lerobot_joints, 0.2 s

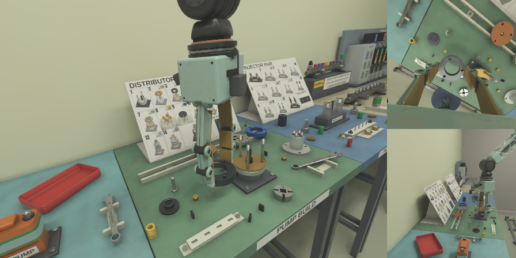R joints 25 31 100 0 48 1, 716 -321 98, 0 0 -100, -43 -90 0, 84. Torso joints 9. Base. Camera 695 54 344, 17 -91 -37, -99 -15 -9
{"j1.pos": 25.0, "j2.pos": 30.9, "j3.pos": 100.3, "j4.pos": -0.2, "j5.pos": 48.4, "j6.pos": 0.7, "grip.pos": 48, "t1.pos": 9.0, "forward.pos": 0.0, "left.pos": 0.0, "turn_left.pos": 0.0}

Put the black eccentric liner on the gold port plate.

{"j1.pos": 26.1, "j2.pos": 28.5, "j3.pos": 98.4, "j4.pos": -0.3, "j5.pos": 52.9, "j6.pos": 20.7, "grip.pos": 45, "t1.pos": 9.1, "forward.pos": 0.0, "left.pos": 0.1, "turn_left.pos": 0.0}
